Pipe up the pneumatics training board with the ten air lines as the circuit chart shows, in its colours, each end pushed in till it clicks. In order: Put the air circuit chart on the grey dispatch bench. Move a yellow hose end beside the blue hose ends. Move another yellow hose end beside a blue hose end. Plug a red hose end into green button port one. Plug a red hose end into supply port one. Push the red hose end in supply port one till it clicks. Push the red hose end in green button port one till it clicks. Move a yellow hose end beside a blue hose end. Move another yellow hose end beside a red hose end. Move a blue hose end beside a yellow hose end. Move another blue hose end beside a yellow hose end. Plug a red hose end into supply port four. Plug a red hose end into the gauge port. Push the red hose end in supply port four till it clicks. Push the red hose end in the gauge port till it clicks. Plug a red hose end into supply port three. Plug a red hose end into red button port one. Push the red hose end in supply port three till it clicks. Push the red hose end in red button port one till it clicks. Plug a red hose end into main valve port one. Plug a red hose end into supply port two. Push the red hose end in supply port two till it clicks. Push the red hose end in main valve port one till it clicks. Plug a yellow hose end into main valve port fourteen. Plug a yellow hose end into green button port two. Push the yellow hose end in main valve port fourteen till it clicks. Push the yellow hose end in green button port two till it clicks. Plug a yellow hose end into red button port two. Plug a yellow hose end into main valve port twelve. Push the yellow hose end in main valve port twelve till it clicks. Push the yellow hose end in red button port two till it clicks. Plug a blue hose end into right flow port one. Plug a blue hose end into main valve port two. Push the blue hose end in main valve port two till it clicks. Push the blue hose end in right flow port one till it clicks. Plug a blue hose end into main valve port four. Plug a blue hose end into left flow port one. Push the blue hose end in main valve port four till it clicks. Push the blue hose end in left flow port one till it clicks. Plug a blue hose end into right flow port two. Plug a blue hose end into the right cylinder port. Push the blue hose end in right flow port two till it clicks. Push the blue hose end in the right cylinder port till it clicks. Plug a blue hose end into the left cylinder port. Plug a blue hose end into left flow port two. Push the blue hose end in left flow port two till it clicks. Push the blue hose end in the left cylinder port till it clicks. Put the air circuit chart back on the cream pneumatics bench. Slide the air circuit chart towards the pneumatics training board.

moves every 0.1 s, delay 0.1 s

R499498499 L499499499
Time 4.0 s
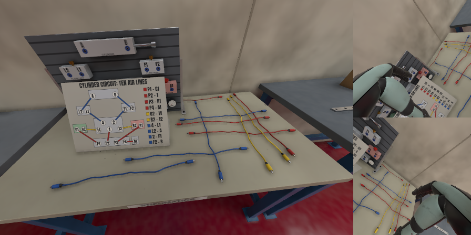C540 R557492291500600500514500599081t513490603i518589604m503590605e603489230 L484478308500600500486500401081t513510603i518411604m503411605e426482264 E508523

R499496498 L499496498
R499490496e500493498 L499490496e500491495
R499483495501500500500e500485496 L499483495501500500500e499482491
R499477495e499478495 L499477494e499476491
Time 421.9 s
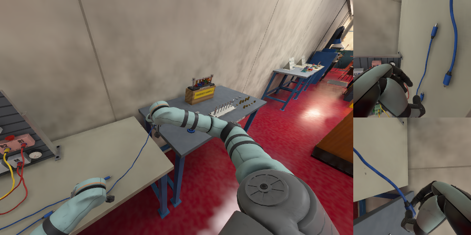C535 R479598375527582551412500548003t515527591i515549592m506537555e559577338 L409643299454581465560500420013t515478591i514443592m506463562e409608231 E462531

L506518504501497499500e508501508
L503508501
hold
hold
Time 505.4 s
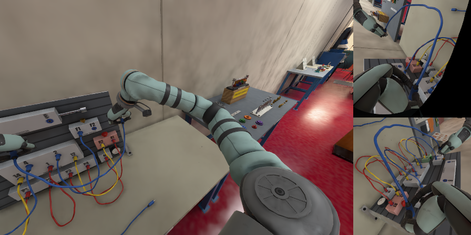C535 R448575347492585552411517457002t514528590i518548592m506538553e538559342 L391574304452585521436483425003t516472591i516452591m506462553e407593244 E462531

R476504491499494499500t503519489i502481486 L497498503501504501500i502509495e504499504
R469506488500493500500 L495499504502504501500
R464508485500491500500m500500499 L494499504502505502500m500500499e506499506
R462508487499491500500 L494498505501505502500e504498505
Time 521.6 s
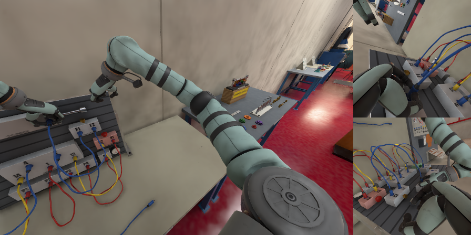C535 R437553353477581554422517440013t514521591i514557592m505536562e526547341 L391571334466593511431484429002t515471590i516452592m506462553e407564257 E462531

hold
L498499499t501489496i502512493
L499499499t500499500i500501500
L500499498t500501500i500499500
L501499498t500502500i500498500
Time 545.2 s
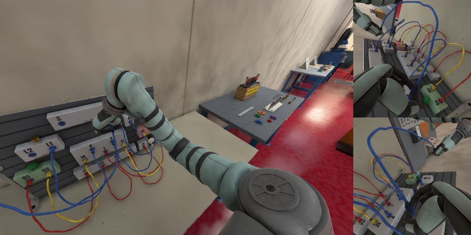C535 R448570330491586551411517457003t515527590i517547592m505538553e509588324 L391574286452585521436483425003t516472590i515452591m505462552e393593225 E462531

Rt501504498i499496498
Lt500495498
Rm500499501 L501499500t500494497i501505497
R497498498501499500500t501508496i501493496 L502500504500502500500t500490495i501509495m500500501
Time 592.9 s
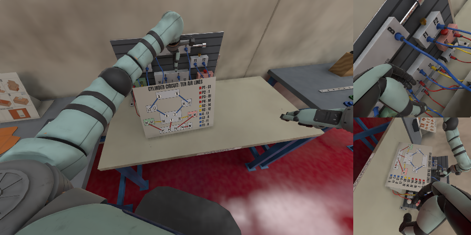C550 R594579310525582551411499545013t514521591i514557592m506536562e621592230 L499576397500598482502482402039t513487605i518435606m503435605e453551327 E517546

hold
hold
L498497494500499500500t500499500i500502500m500501500
L497496489500497500500t500497500i500503500
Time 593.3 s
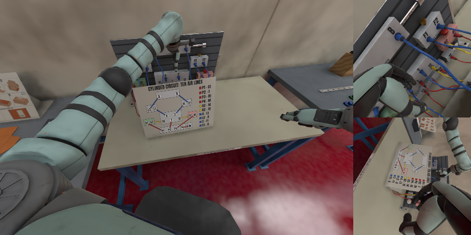C550 R594579310525582551411499545013t514521591i514557592m506536562e621592230 L498576397500598482503482402039t513487605i518435606m503435605e453551327 E517546

L497494482500494500500t501490499i500507499m500503500
L497492476500492500500t500498500i500502500m500501500
L497493473500491500500i500499500m500502500
L497497472500492500500
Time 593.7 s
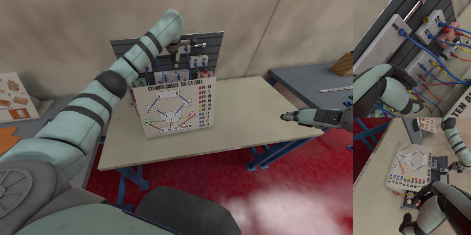C550 R594579310525582551411499545013t514521591i514557592m506536562e621592230 L498573387502599484514483402032t513482605i518439606m503437605e446555327 E517546

L498502475499494500500
L500508479
L501511483499499500500
L501514486
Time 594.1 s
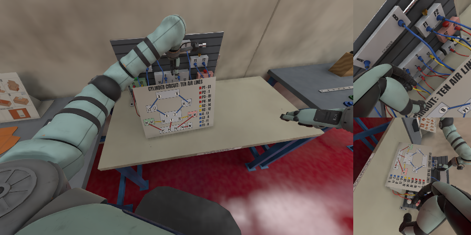C550 R594579310525582551411499545013t514521591i514557592m506536562e621592230 L498576379503599484519483403033t513483605i518438606m503438605e442557327 E517546

L500515490e498514498
L500515493
L500514495
L500513496
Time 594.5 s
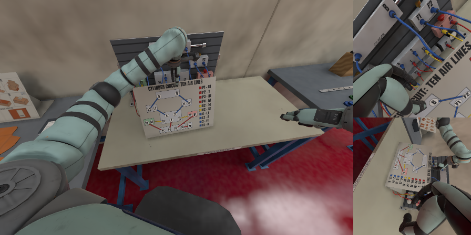C550 R594579310525582551411499545013t514521591i514557592m506536562e621592230 L498584375503599483519483403033t513483605i518438606m503438605e440563326 E517546

L499509497
L499505497
hold
hold
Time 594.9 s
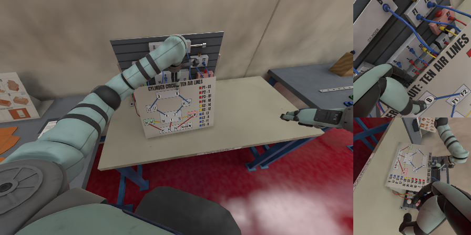C550 R594579310525582551411499545013t514521591i514557592m506536562e621592230 L498587375503599483519483403033t513483605i518438606m503438605e439565326 E517546

hold
hold
hold
L499498500
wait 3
Lt500495500i500506500m500505500
hold
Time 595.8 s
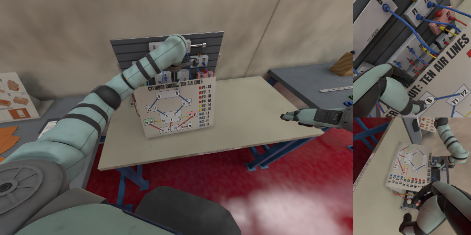C550 R594579310525582551411499545013t514521591i514557592m506536562e621592230 L498587375503598483519483403033t513483605i518438606m503438605e439565326 E517546

Lt500495500i500506500m500505500
Lt500495500i500506500m500505500
Lt500495500i500506500m500505500
Li500506500m500505500
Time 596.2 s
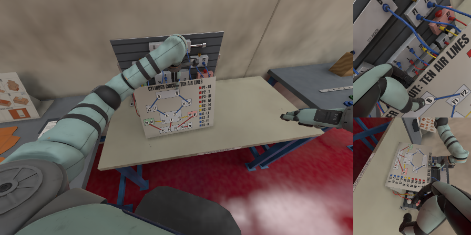C550 R594579310525582551411499545013t514521591i514557592m506536562e621592230 L498587375503598483519483403020t513477605i518446606m503445605e439565326 E517546

Lt500495500i500506500m500505500
Lt500495500i500506500m500505500
Lt500495500i500507500m500505500
Lt500495500i500507499m500505500
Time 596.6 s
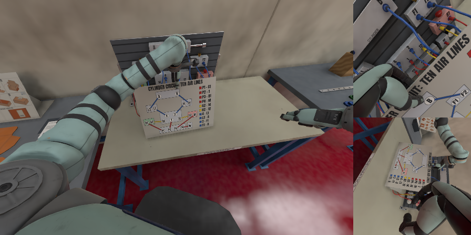C550 R594579310525582551411499545013t514521591i514557592m506536562e621592230 L498587375503598483519483403008t513472605i518452606m503451605e439565326 E517546

Lt500495500m500505500
Lt500495500i500503499m500505500
Lt500495498i500505498m500501499
Lt501487495i499510496m500502498
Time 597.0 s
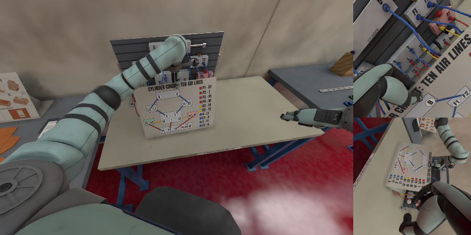C550 R594579310525582551411499545013t514521591i514557592m506536562e621592230 L498587375503598483519483403000t513468605i518456606m503455605e439565326 E517546

Lt502481491i498515494m500505496
Lt502480491
Li497516493m501506497
L499497498t502480491m501505498
L500496496
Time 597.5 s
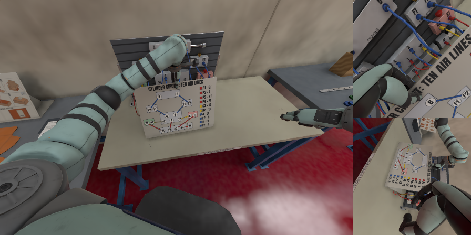C550 R594579310525582551411499545013t514521591i514557592m506536562e621592230 L498587375503598483520483403000t514468604i521458606m503457604e439565326 E517546

L500494493m500504498
L500492490
L501490488
L501488486
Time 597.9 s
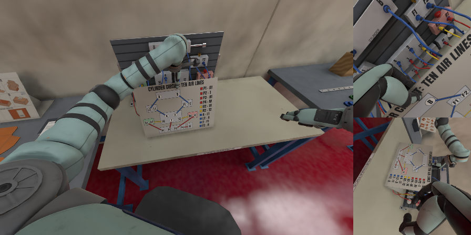C550 R594579310525582551411499545013t514521591i514557592m506536562e621592230 L499585372503599483519483403000t513468604i520458606m504456605e438563326 E517546

L502487485
L502489483
L503491480
L504493477
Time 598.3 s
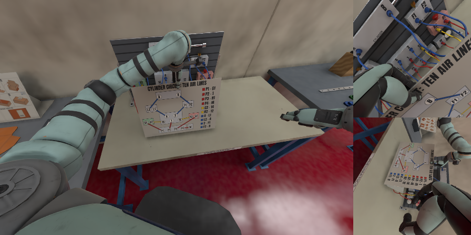C550 R594579310525582551411499545013t514521591i514557592m506536562e621592230 L500581365503599484519483403000t513467604i520458606m504456605e436558326 E517546

L503494476e494485501
L504496475500501500500e495483501
L504496474499502499500e495482500
L503496474e496483500
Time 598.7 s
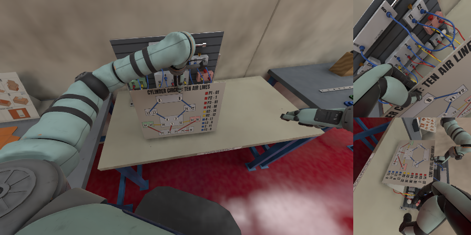C550 R594579310525582551411499545013t514521591i514557592m506536562e621591230 L502580356503599484519484403000t513468604i519458605m504456605e434553327 E517546

L503497473499501500500
L504497474499501500500
L505496475500502500500e502484500
L504497477e502481499
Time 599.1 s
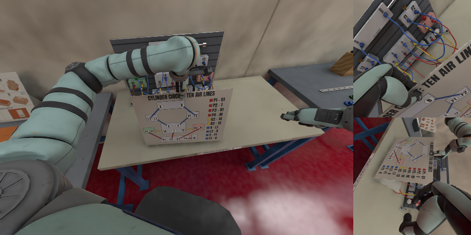C550 R594579310525582551411499545013t514521591i514557592m506536562e621591230 L504579343503599483517483403000t513468604i519459605m504456605e433544326 E517546

L502497481499501500500t504479491m500506497e503486499
L501496486e503495500
L500498491e502498500
Le501499500
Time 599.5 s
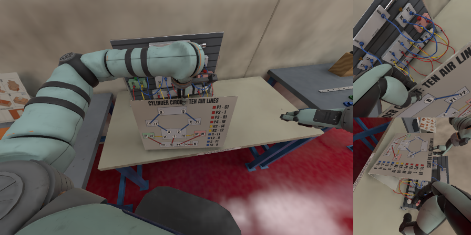C550 R594579310525582551411499545013t514521591i514557592m506536562e621592230 L506579336503599483515483403000t513468604i519458605m503456605e434540327 E517546

hold
L499498499
hold
L499498499
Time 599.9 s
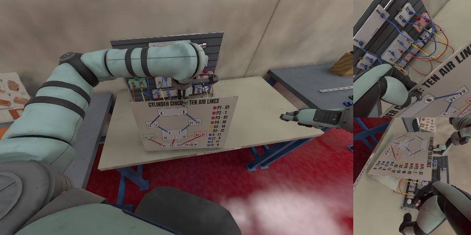C550 R594579310525582551411499545013t514521591i514557592m506536562e621592230 L506580336503598483515483403000t513468604i519458605m503456605e434540326 E517546

L499500499500499500500i497515493
L499502499500497500500
L499504500500495500500
L498506501500494500500
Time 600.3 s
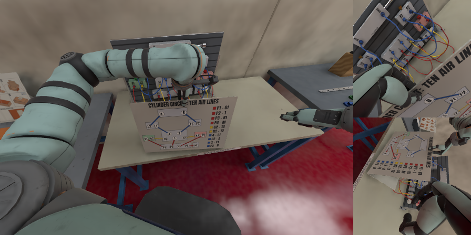C550 R594579310525582551411499545013t514521591i514557592m506536562e621592230 L506581336503598483518483403000t512468604i517458605m503456605e434540327 E517546

L498507503500495500500t505479491i500514494
L498506507500497499500
L497505510500498499500
L496504512
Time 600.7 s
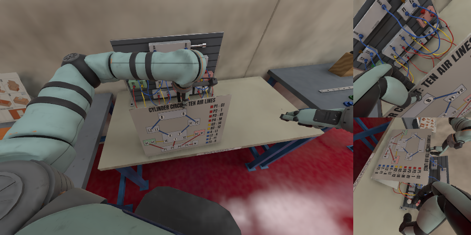C550 R594579310525582551411499545013t514521591i514557592m506536562e621592230 L505584338504598483524482404000t512468604i515458605m503456604e434542327 E517546

L497505513
L497506513
L497507512e501516501
L498507511
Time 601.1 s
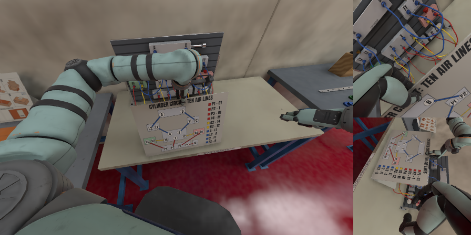C550 R594579310525582551411499545013t514521591i514557592m506536562e621592230 L504586345505598483525482405000t512468604i515458605m503456604e434547327 E517546

L498508511i501513494m501504498
L498508509
L498507508
L498506507i499515493
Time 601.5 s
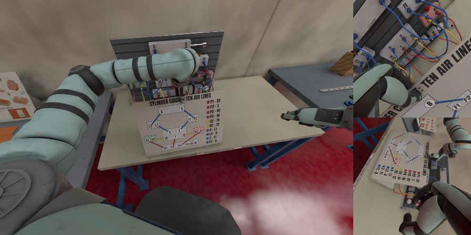C550 R594578310525582551411499545013t514521591i514557592m506536562e621591230 L504588350505598482525482405000t513468604i518458606m504456604e433549327 E517546

L498505504
L499504501
hold
L499500499
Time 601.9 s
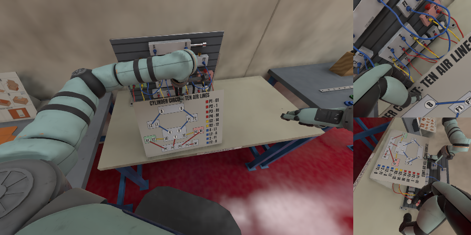C550 R594578310525582551411499545013t514521591i514557592m506536562e621591230 L503590352505598482525482405000t512467604i516457606m504456605e433552326 E517546

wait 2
L499500498t502488496i501509497m500503499
Lt500499500i500501500m500501500
Lt500501500i499500500m500499500
Lt500501500i499500500m500498500
Lt500501499i499498499m500497499
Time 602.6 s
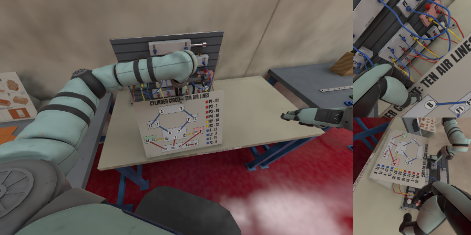C550 R594578310525582551411499545013t514521591i514557592m506536562e621591230 L503590352505598483525482405002t512469605i516455606m504455605e433552326 E517546

Lt500502499i500498499
Lt501508499i500490498m500492500
Lt501514500i501481497m500487501
Lt501518500i502475495m500483501
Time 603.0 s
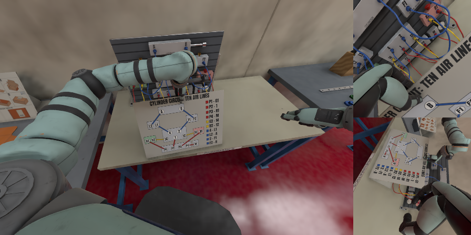C550 R594578310525582551411499545013t514521591i514557592m506536562e621591230 L503591352505598483525482405012t512474604i515451606m504449605e433552326 E517546

Lt500511501i502485499
Lt500505500i501495501
Li501502502m500498500
hold
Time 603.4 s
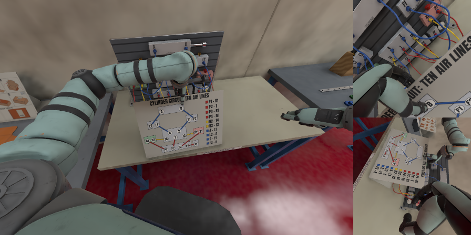C550 R594578310525582551411499545013t514521591i514557592m506536562e621591230 L503591352505598483525482405041t513487604i517433604m504435605e433552327 E517546

hold
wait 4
L499498499
L499497499
L499493500
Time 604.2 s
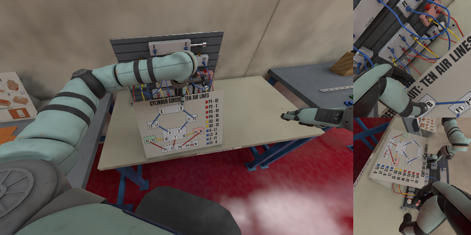C550 R594578310525582551411499545013t514521591i514557592m506536562e621591230 L503590352505598483525482405040t513487604i518434605m504435605e433552327 E517546

L499487501
L499481502
L499476502
L499476502
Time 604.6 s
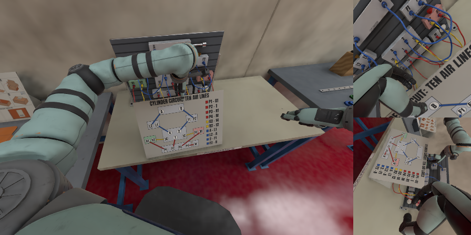C550 R594578310525582551411499545013t514521591i514557592m506536562e621591230 L503584353505598483525482405040t513487604i518434605m504435605e433548327 E517546

L498482501e503493500
L498489501
L499495500
hold
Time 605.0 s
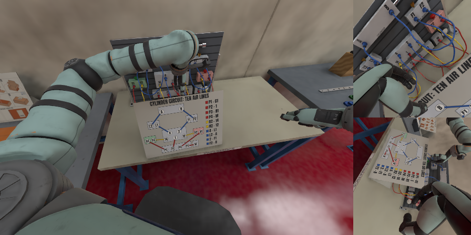C550 R594579310525582551411499545013t514521591i514557592m506536562e621592230 L503579354505598483525482405040t513487604i518434605m504435605e434544327 E517546

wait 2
Rt500498502i499503503m499500503 L499498499
Rt500491510i499512511m499503518
Rt501479514i501524513m498521536
Rt501473510i502527508m498542539
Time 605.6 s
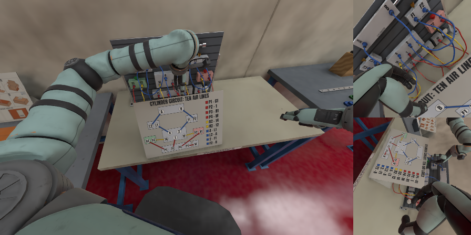C550 R594579310525582551411499545029t514513600i513570603m505539581e621591230 L503578354505598483525482405040t513487604i518434605m504435605e434544327 E517546

Rt499477503i504517502m499549525
Rt498487499i503508499m500530508
Rm500518500
hold
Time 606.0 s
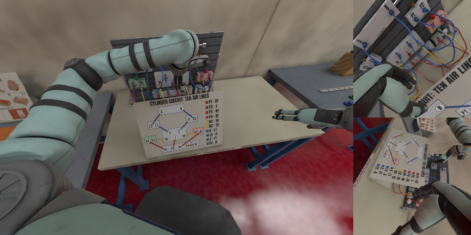C550 R594579310525582551411499545081t513491604i517588605m503583606e621592230 L503578354505598483525482405040t513487604i518434605m504435605e434544327 E517546

hold
Le504513501
Le508526501
Le510532500
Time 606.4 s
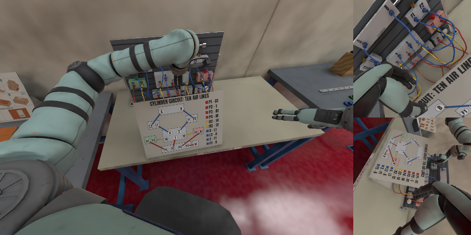C550 R594579310525582551411499545081t513490603i517589604m503589606e621592230 L503578354505598483525482405040t513487604i518434605m504435605e435550327 E517546

Le512531499
Le512527499
Le510520499
hold
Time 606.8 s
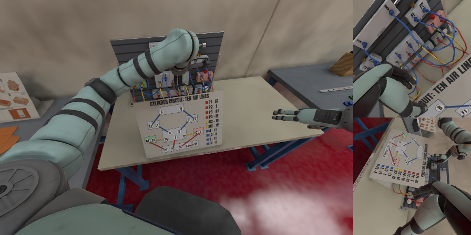C550 R594579310525582551411499545081t513490603i517589604m503589606e621591230 L503578354505598483525482405040t513487604i518434605m504435605e438559327 E517546

hold
hold
R495502498500501503500t500509501i500495501m500495500
R490506498500503507500
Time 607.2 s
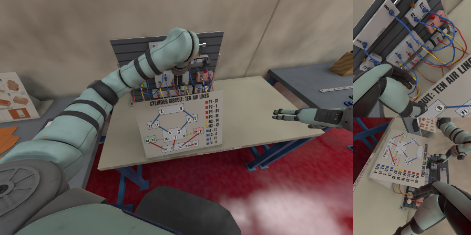C550 R594579310525582551411499545081t513490603i517588604m503589606e621591230 L503578354505598483525482405040t513487604i518434605m504435605e439561326 E517546

R484511497501505512500i500494501
R479517496501507518500t500505500i501495500m500496500
R474521495501508521500t500505500m500496500e467539487
R472523494501509523500t500506500i500497500m500496500e458542485
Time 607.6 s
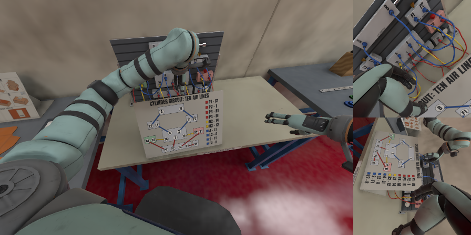C550 R586586309511586551417479552069t513500604i518580606m503583606e615600227 L503578354505598483525482405040t513487604i518434605m504435605e439561326 E517546

R471524494501509524500t500506500i500496500m500496500
R471525495502509524500t500506500i500496500m500496500
R471525495502510523500t500505500i500496500m500496500
R471525494501509522500t500505500i500496500m500495500e438527477
